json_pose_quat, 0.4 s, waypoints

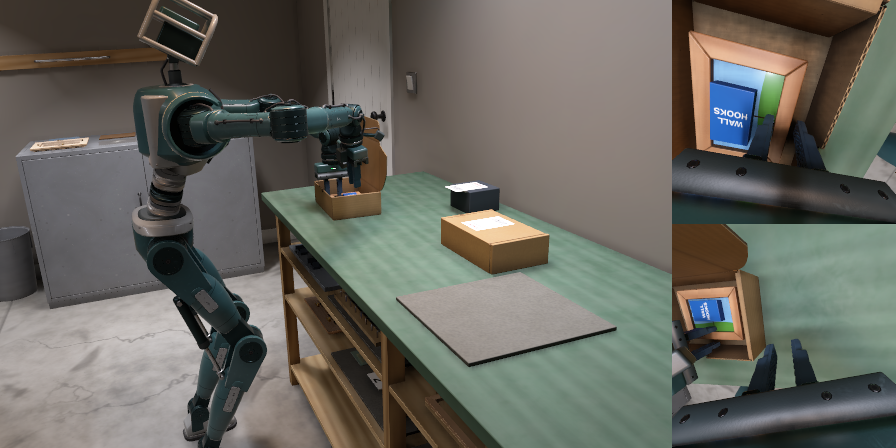R 486 -244 140, 12 20 -97, 9 -98 -19, 20. L 487 -46 41, 0 0 -100, -100 10 0, 27. Base. Camera -141 -1844 560, 32 90 -30, 94 -35 -5
{"right": {"position": [0.486, -0.244, 0.140], "rotation": [0.096, -0.993, -0.037, -0.062], "gripper": 0.020}, "left": {"position": [0.487, -0.046, 0.041], "rotation": [0.001, -0.672, 0.741, -0.001], "gripper": 0.027}, "base": [0.000, 0.000, 0.000]}

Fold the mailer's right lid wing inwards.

{"left": {"position": [0.472, -0.022, 0.117], "rotation": [-0.011, -0.669, 0.743, -0.013]}}
